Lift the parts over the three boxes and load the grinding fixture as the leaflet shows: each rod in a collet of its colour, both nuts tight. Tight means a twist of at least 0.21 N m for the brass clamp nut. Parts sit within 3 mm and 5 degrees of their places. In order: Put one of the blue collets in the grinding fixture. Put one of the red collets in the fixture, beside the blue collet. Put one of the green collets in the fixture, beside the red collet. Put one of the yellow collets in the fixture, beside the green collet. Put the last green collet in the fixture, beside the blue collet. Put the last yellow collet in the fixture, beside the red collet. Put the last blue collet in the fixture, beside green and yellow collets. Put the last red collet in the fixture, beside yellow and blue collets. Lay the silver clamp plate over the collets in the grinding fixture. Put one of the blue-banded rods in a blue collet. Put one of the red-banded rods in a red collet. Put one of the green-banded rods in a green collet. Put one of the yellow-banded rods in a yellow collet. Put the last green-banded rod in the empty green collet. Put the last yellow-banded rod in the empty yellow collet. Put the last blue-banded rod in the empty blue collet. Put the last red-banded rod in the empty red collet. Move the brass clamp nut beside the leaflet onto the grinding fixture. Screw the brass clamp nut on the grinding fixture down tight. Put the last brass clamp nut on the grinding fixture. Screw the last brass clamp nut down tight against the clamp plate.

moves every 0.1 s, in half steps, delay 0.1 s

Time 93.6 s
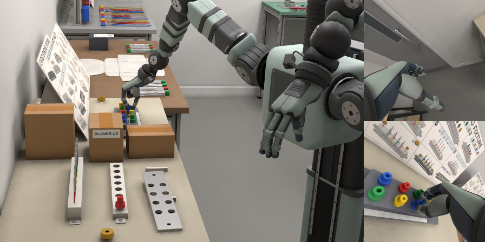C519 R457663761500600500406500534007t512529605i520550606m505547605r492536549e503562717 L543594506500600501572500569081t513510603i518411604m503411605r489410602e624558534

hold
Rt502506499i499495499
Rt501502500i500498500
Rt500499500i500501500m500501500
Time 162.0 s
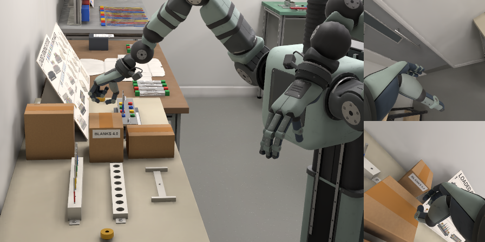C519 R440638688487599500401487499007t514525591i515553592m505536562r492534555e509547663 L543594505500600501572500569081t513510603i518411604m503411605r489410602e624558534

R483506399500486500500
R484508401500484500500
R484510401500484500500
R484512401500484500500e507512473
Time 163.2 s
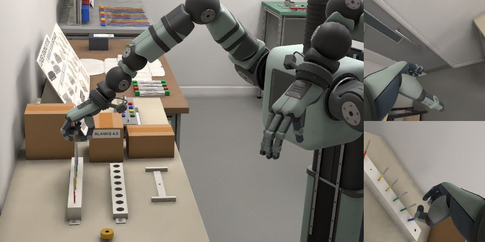C519 R430646630488599496405487471007t514525591i515553592m505536562r492534555e512556644 L544594505500600501572500569081t513510603i518411604m503411605r489410602e624558534

hold
hold
hold
hold
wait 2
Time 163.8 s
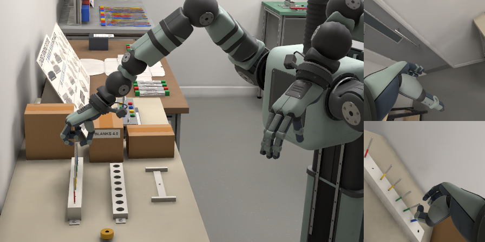C519 R430649629487599496405487471007t514525591i515553592m505536562r492534555e511558644 L544594505500600501572500569081t513510603i518411604m503411605r489410602e624558534

R500498506
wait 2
R501500502
hold
R501506502
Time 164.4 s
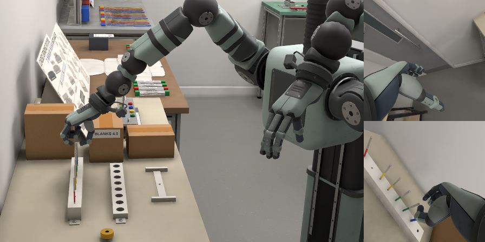C519 R430649630487599496405487471007t514525591i515553592m505536562r492534555e511557644 L544594505500600501572500569081t513510603i518411604m503411605r489410602e624558534

R498518501
R496526501
R499526502
R501518502
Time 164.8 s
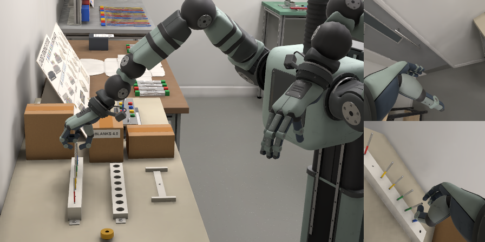C519 R430652630488599496405487471007t514525591i515553592m505536562r492534555e509560643 L544594505500600501572500569081t513510603i518411604m503411605r489410602e624558534

hold
hold
hold
hold
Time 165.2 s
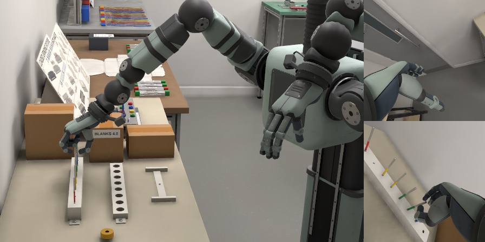C519 R429654629487599496405487471007t514525591i515553592m505536562r492534555e508561643 L544594505500600501572500569081t513510603i518411604m503411605r489410602e624558534

R501500502t500502500i500498500
Rt500505500i500495500
hold
Ri501494500
Rt500503500i501494500
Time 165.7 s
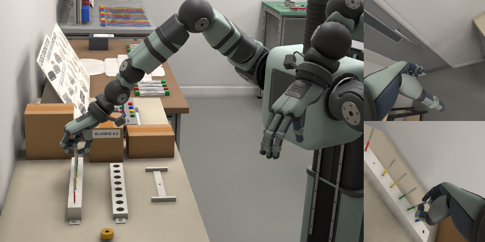C519 R429655629487599496405487471002t514529591i515549592m505536562r492534555e508561643 L544594505500600501572500569081t513510603i518411604m503411605r489410602e624558534

Rt500503499i501495499
Rt500503499i500496499
Rt500500498i500498498r500500499
Rm500500498r500500498
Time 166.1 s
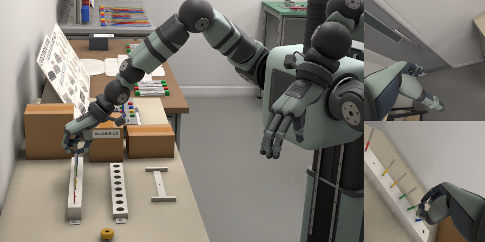C519 R430654629487599496405487471000t514531591i516545592m505536562r492534555e508561643 L544594505500600501572500569081t513510603i518411604m503411605r489410602e624558534

hold
Rt500502500i500499500m500500498
hold
hold
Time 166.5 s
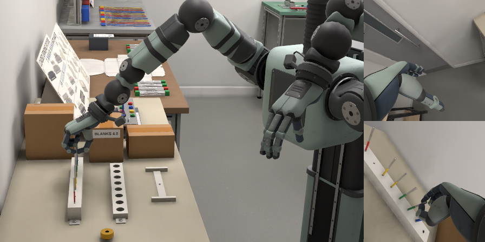C519 R429655629487599496405487471000t514529590i516544591m506536560r492534554e508561643 L544594505500600501572500569081t513510603i518411604m503411605r489410602e624558534

R501478504
R503454503
R502438501
R501430502t501502499i501498499m500500499r500501499
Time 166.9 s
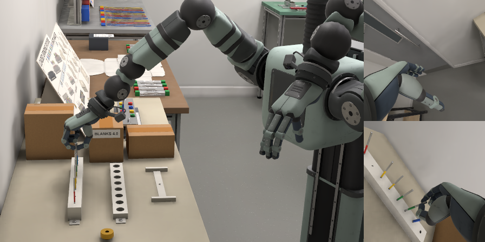C519 R430650629487599496405487471000t514530591i516545592m506536560r492534554e510558644 L543594505500600501572500569081t513510603i518411604m503411605r489410602e624558534

R501416502
R501406504
R501398512
R503400524
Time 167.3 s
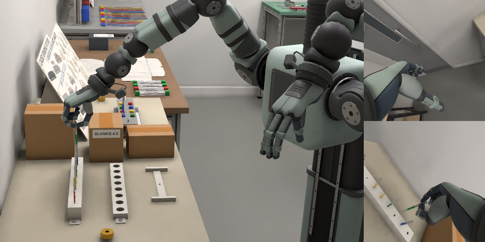C519 R430633629487599496405487471000t515530591i516545592m506536559r492535553e517550647 L544594505500600501572500569081t513510603i518411604m503411605r489410602e624558534

R507424552500506500500
R512454578500512500500
R515480596499514498500
R516492606500514500500
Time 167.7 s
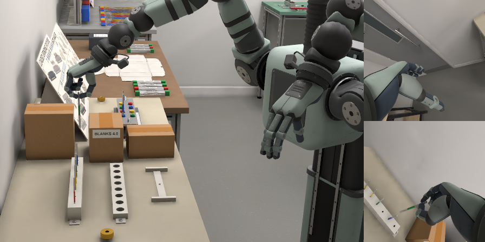C519 R431617639487599496404486475000t515530591i516544592m506536559r492535553e524542654 L544594505500600501572500569081t513510603i518411604m503411605r489410602e624558534

R515500610500516500500e504486530
R517500610500516500500
R516498608500514500500
R517498610502514499500
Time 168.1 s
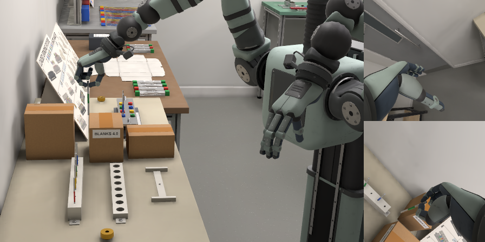C519 R434616662487599497402486486000t515530591i516544592m506536559r492535553e525538661 L544594505500600501572500569081t513510603i518411604m503411605r489410602e624558534

R517500610502514499500
R516500608500514500500
R516500608500516500500e491498534
R517500610500516500500e485504521
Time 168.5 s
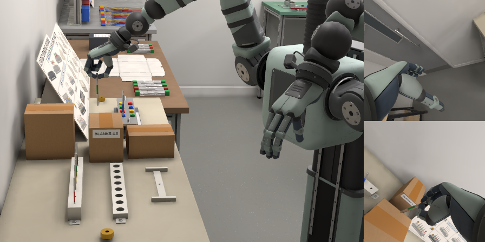C519 R438616685487599499401487496000t515530591i516544592m506536559r492535553e525535672 L544594505500600501572500569081t513510603i518411604m503411605r489410602e624558534

R516498608500514500500e477508515
R516498608500514500500e478508525
R516500608500516500500e475510528
R519500609501516502500e478510538
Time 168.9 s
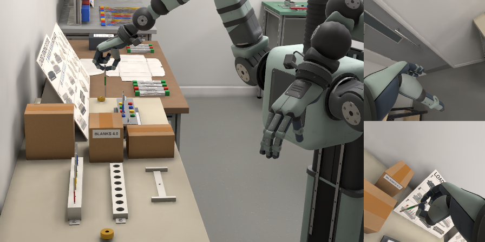C519 R441616708487599500401487507000t515530591i516544592m506536559r492535553e522536677 L544594505500600501572500569081t513510603i518411604m503411605r489410602e624558534

R518498607502514501500e482508547
R517498610500514500500e476514546
R516498608500514500500e476516546
R518500605500516500500
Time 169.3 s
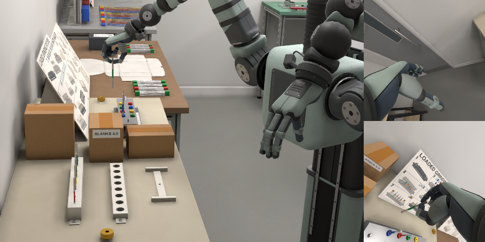C519 R445616731486599502403486518000t515530591i516544592m506536559r492535553e517538686 L544594505500600501572500569081t513510603i518411604m503411605r489410602e624558534

R517500601501518502500e483518549
R517506595501518502500e476524540
R514532577502512499500e473530543
R510564555e473536551
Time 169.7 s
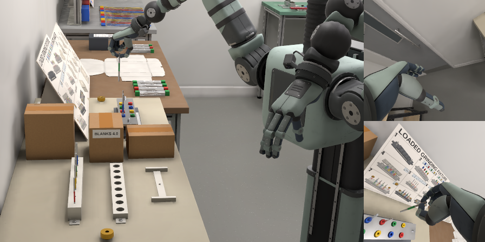C519 R448617753486599504406486530000t515530591i516544592m506536559r492535553e513542697 L544594505500600501572500569081t513510603i518411604m503411605r489410602e624558534

R507584531e471538544
R503586512501500502500e471536531
R504568501e475530522
R504548499
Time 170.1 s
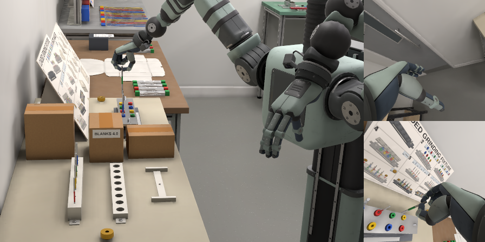C519 R449630760487599504406486531000t515530591i516544592m506536559r492535553e508550706 L543594506500600501572500569081t513510603i518411604m503411605r489410602e624558534

R504524499
hold
hold
R502498499
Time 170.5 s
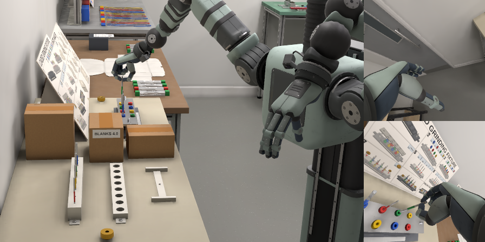C519 R449640761486599505406486531000t515530591i516544592m506536559r492535553e505553708 L543594505500600501572500569081t513510603i518411604m503411605r489410602e624558534

hold
hold
R503498497
hold
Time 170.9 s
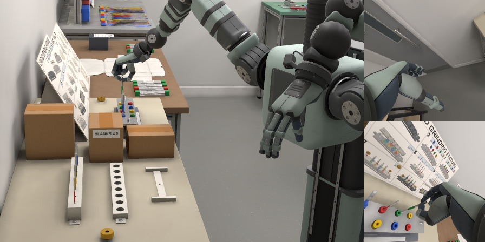C519 R449640760486599505406486531000t515530591i516544592m506536559r492535553e505553708 L543594505500600501572500569081t513510603i518411604m503411605r489410602e624558534

hold
hold
R501504502
R501508502
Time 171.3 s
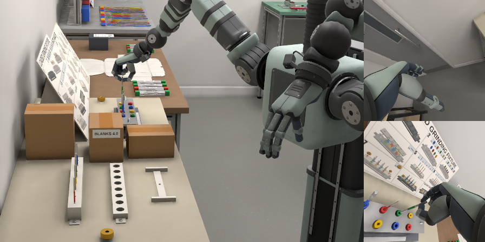C519 R449640760486599505406486531000t515530591i516544592m506536559r492535553e505553708 L543594505500600501572500569081t513510603i518411604m503411605r489410602e624558534

R501506502
hold
hold
hold
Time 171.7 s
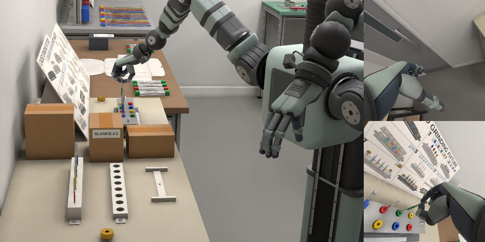C519 R449641760486599505406486531000t515530591i516544592m506536559r492535553e505554709 L543594505500600501572500569081t513510603i518411604m503411605r489410602e624558534

hold
R504502499
R504506499
R502510501
